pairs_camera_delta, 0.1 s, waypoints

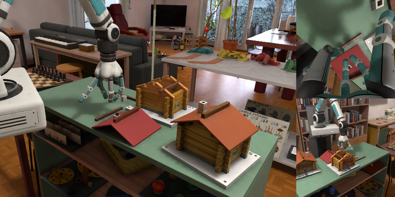R -153 -6 1005, -3 92 39, 79 26 -55, 23, tips 0 -20 147, 108 -35 134, 11 15 147, -12 16 147, -111 -36 131. Base. Camera 470, 3 -92 -39

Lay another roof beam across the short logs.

position x=-2 y=+32 z=+13 rotation rx=+0.4 ry=+0.0 rz=+0.0 thumb thumb_x=+0 thumb_y=+0 thumb_z=+0 index index_x=+4 index_y=-1 index_z=-4 middle middle_x=+1 middle_y=+0 middle_z=+0 ring ring_x=+0 ring_y=+0 ring_z=+0 little little_x=-2 little_y=-1 little_z=-2 | base forward=+0 left=+1 turn_left=+0.0
